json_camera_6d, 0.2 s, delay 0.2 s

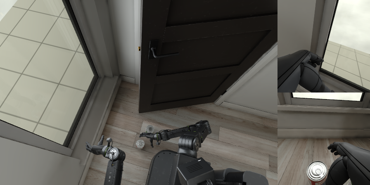R 60 416 1516, -38 76 53, -77 -58 28, 81, tips 13 -28 92, 18 106 93, 3 107 94, -11 105 93, -24 98 78. L -258 281 1067, -31 -40 86, 92 -37 15, 81, tips 13 10 103, 18 -89 104, 3 -90 105, -11 -90 102, -24 -88 86. Camera 1741, 1 -42 -91
{"right": {"position": [0.060, 0.416, 1.516], "rotation": [-0.514, 0.300, -0.804, -0.770, -0.575, 0.277], "gripper": 0.081, "thumb": [0.013, -0.028, 0.092], "index": [0.018, 0.106, 0.093], "middle": [0.003, 0.107, 0.094], "ring": [-0.011, 0.105, 0.093], "little": [-0.024, 0.098, 0.078]}, "left": {"position": [-0.258, 0.281, 1.067], "rotation": [-0.259, -0.837, -0.482, 0.916, -0.371, 0.153], "gripper": 0.081, "thumb": [0.013, 0.010, 0.103], "index": [0.018, -0.089, 0.104], "middle": [0.003, -0.090, 0.105], "ring": [-0.011, -0.090, 0.102], "little": [-0.024, -0.088, 0.086]}}

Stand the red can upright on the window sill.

{"right": {"position": [0.030, 0.432, 1.572], "rotation": [-0.493, 0.299, -0.817, -0.779, -0.569, 0.261], "gripper": 0.081, "thumb": [0.012, -0.017, 0.100], "index": [0.018, 0.095, 0.101], "middle": [0.003, 0.096, 0.102], "ring": [-0.011, 0.097, 0.099], "little": [-0.024, 0.093, 0.081]}, "left": {"position": [-0.258, 0.281, 1.067], "rotation": [-0.258, -0.837, -0.483, 0.916, -0.371, 0.154], "gripper": 0.081, "thumb": [0.013, 0.010, 0.103], "index": [0.018, -0.089, 0.104], "middle": [0.003, -0.090, 0.105], "ring": [-0.011, -0.090, 0.102], "little": [-0.024, -0.088, 0.086]}}
